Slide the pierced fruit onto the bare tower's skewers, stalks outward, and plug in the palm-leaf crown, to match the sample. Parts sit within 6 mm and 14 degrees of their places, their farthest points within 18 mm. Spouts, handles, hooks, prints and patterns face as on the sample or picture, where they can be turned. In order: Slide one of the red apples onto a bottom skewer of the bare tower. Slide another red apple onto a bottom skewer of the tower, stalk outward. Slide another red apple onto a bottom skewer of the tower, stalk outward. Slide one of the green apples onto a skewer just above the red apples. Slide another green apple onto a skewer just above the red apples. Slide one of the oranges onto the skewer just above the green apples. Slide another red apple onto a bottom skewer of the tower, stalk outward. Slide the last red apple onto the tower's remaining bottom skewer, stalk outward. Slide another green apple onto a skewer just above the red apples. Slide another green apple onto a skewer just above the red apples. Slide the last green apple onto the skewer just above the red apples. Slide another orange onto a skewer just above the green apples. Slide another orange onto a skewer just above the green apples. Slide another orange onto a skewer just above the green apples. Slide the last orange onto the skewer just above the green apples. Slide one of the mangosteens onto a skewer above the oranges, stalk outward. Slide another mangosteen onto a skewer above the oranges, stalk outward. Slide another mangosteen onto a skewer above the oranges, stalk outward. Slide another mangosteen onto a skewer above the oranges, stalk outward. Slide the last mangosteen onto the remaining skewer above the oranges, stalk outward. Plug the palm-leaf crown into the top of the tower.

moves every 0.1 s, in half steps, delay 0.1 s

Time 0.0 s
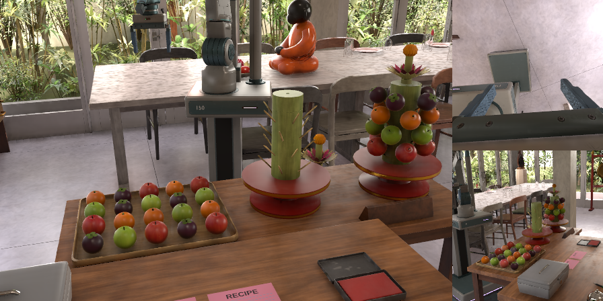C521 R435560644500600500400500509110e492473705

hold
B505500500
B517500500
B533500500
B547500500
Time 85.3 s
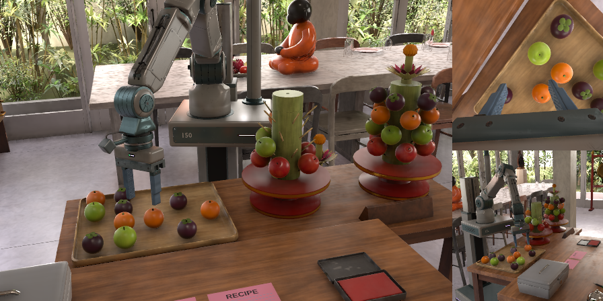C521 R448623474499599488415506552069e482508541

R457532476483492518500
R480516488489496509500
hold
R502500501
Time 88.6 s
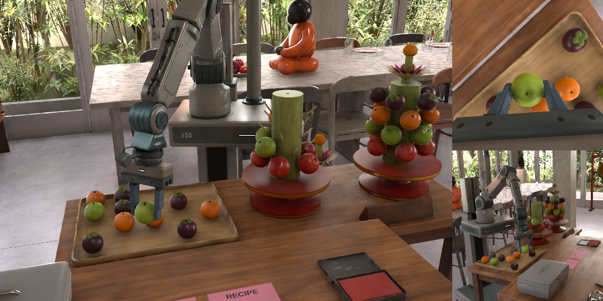C521 R454630473492599486407498537051e488510539

R605460526523482498500
R607460527524482496500
R607460525522482496500
R607460527521482497500
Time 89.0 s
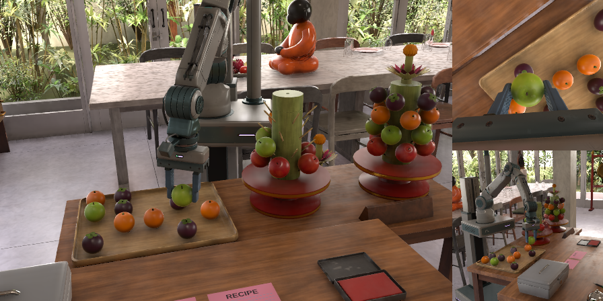C521 R476622479494600501403494524051e501506543

R606462529521480497500
R609462527523480498500
R606464529524480496500
R606466529524480496500
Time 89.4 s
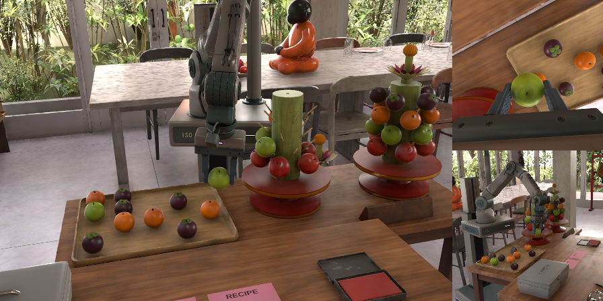C521 R498614484495599515401494509051e509504547

R608466529522482496500
R608466529521482497500
R606464529521482497500e542516505
R604466528521480497500
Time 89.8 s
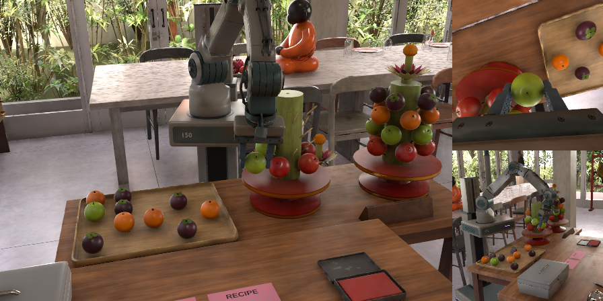C521 R519607490494595529400495495051e516505549

R602466530521482497500
R592472529521482497500
R575478529519484497500
R550488522515488498500
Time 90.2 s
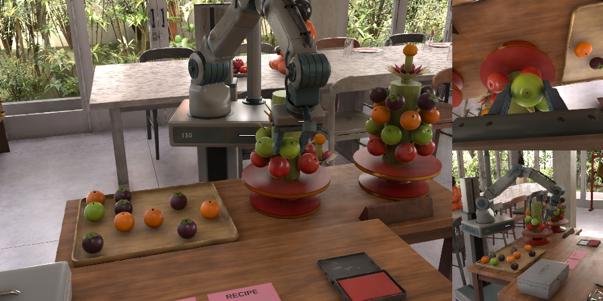C521 R540600496491590542402498481051e524510549

R524494513
R503498503
hold
hold
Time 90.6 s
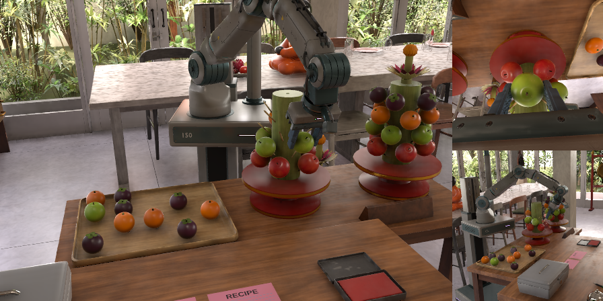C521 R546598500489587548403501476051e526512549

hold
hold
R498508508
R495518517499500498500
R495524526
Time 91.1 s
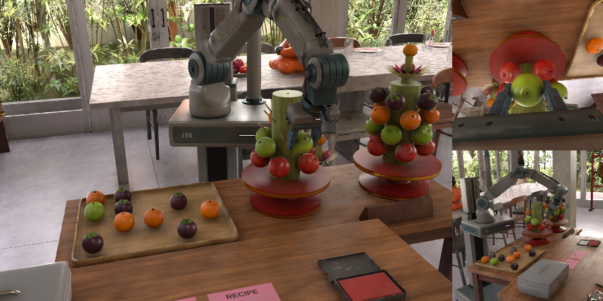C521 R546599500489587548403501476051e526512549

R493526527
R493526527
R493528527
R492530529
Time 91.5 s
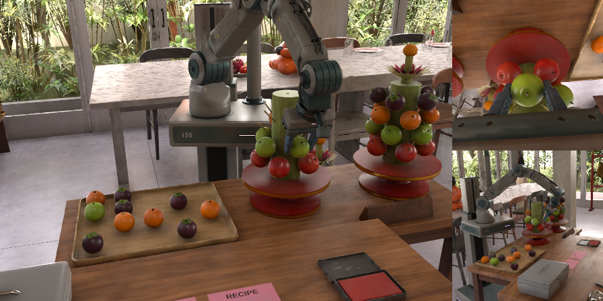C521 R545604505490588547403502476051e526509551

R493528525
R496514514
R499502502
R500500500
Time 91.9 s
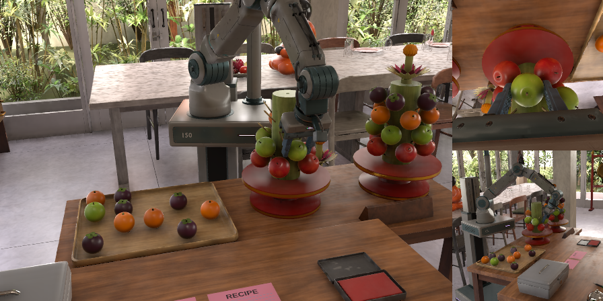C521 R544607508490588547403502476051e526508552

hold
hold
R500500500502500501518
hold
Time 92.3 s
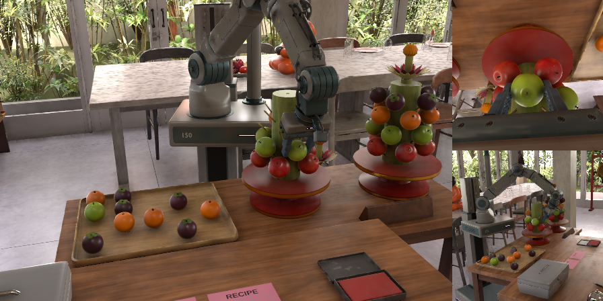C521 R544607508490588547403502476053e526508552

hold
hold
R501498498
R502484484
R504466468498500499500
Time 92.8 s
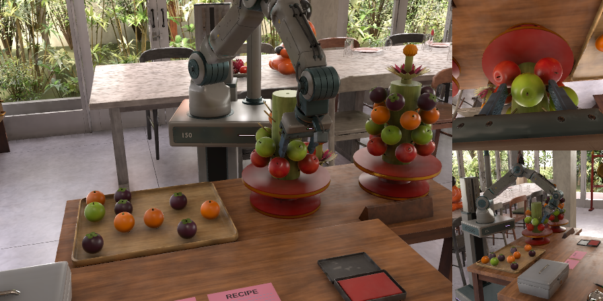C521 R545607508490587548403502476069e526509552

R492448454497500497500
R472442449497498495500
R437448456494494490500
R409464469492490490500e455468506
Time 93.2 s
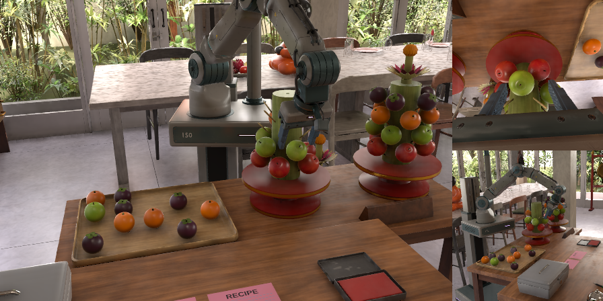C521 R541597498491588546403504475069e524509550

R389480482491488489500e449460513
R384494491489488489500e446462515
R383506497489488489500e444464514
R382512501488486491500
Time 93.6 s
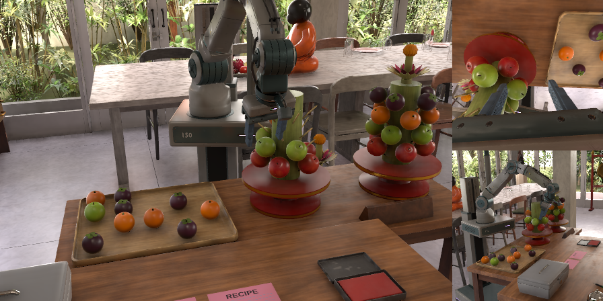C521 R520593495496592539406510467069e513502551

R384520502488486492500
R385526504487486494500
R387530505489486495500
R388532507487486494500
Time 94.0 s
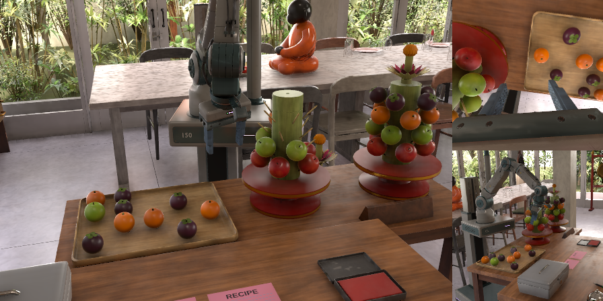C521 R496598495497595530410511457069e503497553

R388536507487486494500
R386536507486486496500
R386536507486486496500
R388536507486488496500
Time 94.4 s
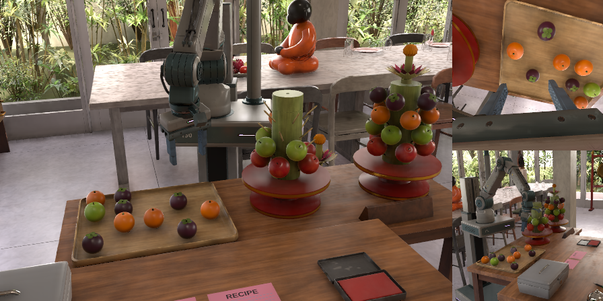C521 R473605496499598521415510448069e492495553

R388536509486488496500
R388536507486488496500e444510491
R388534507486486496500
R388534509488486497500
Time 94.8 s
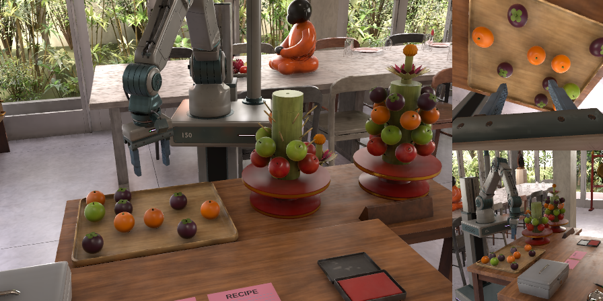C521 R450612497500599512421507440069e480496552

R388534509486488496500
R390538510486488496500
R392540510486488496500
R398542510488488497500
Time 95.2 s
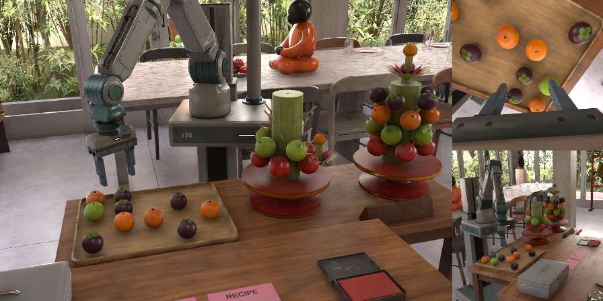C521 R428620499502600503427504432069e465500551

R417544509489488495500
R440544507489490495500
R468530502
hold
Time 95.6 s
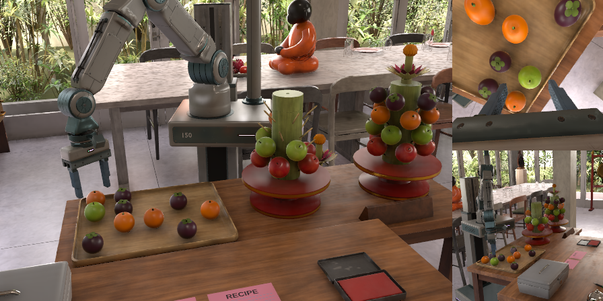C521 R412628501506600495432501427069e450506551

hold
R502498501
hold
R500514500
R502538501
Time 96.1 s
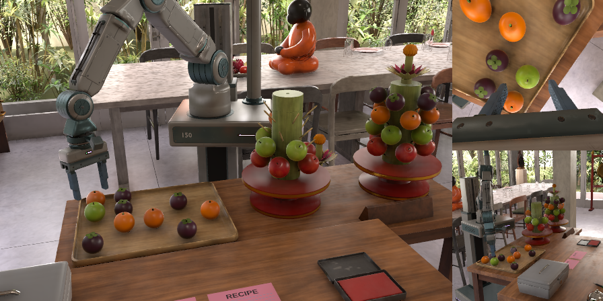C521 R412629500506600495432500427069e448507551

R502558501500498500500
R500562500
R500554500
R499542502e492526483
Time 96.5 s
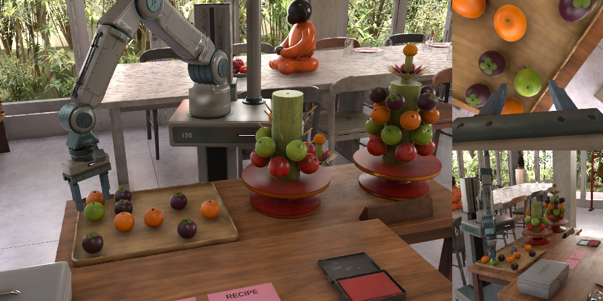C521 R412638501506600495432500426069e445512548

R500528500e497516489
Re500508494
hold
hold
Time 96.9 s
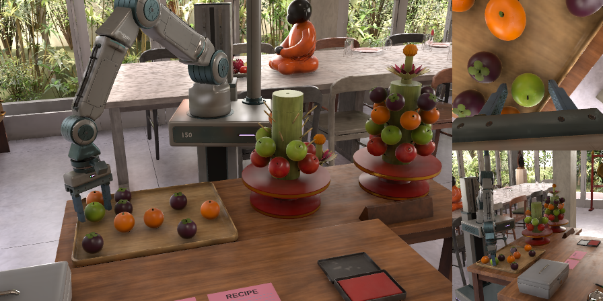C521 R412645501506600495432500426069e444516546

hold
R500500500500500500478
hold
hold
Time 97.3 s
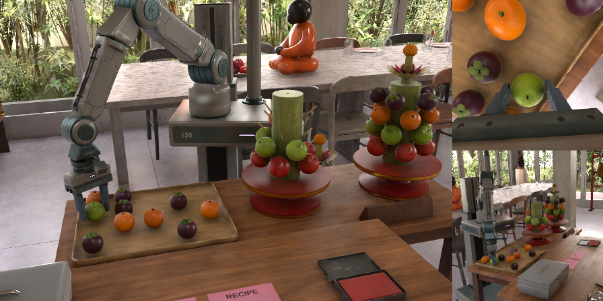C521 R412645501506600495432500426051e444516546

hold
R500496500
R500478500
R504458501
R519442497499498502500
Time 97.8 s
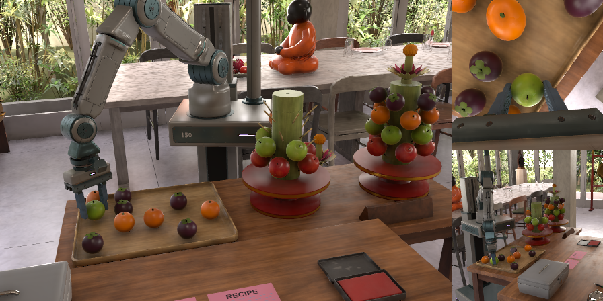C521 R412642501506600495432500426050e444515546

R541438493501496502500
R570440486505494505500
R592446483507494506500
R604454485506492508500
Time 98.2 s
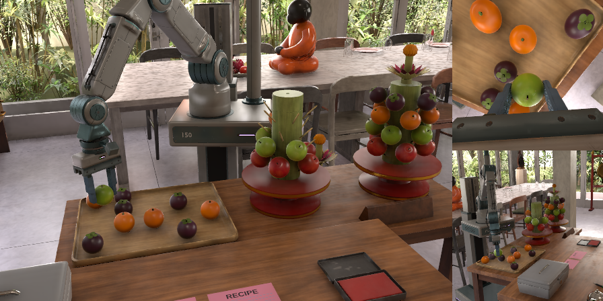C521 R422630499503600497435500424050e453507549

R605458487506492508500
R605460487506490508500e592472504
R605462487508490508500e592476506
R607464487508490510500
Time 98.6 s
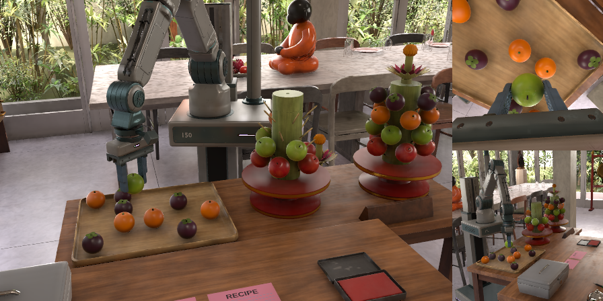C521 R443622496498600501440499420050e470499550

R607464487506490510500
R608466490506490510500
R606466489506490510500
R607466487506490510500
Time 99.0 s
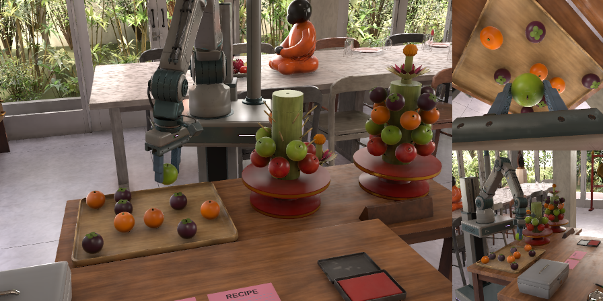C521 R465615494490599505445499416050e487495553

R607466487506490510500
R607466487506490510500
R607466487506490510500
R607466487506488510500
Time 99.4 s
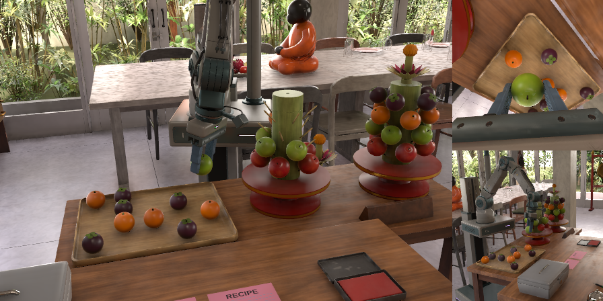C521 R487608492482598508452498412050e500494556

R608468490505488512500e562510508
R608468490503488511500e562512508
R608468490503490511500e561516506
R606470491503490511500
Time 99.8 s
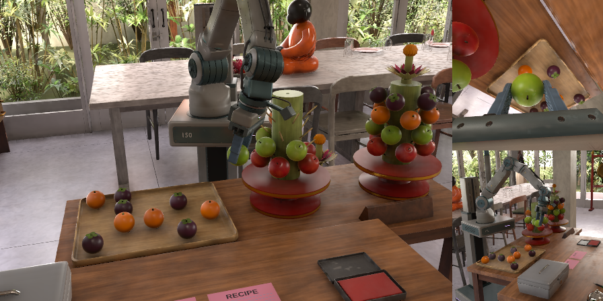C521 R509601490474596509459498409050e512496558

R607470496505488512500
R610472501505488514500
R609472504505488514500
R608476513505486514500
